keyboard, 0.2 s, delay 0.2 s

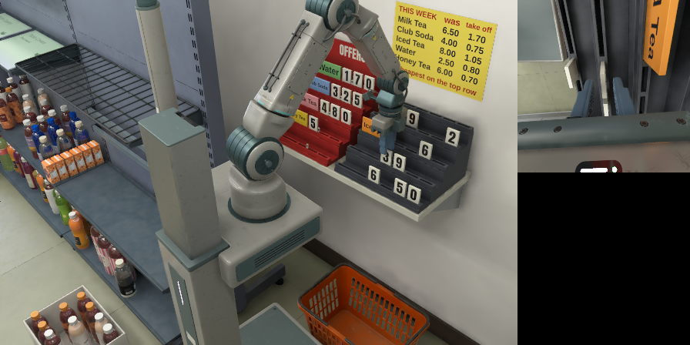R 325 896 1333, 0 100 0, 74 0 67, 25. Base. Camera 1016, -4 58 81, 100 7 0

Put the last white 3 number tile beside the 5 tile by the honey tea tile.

> f3
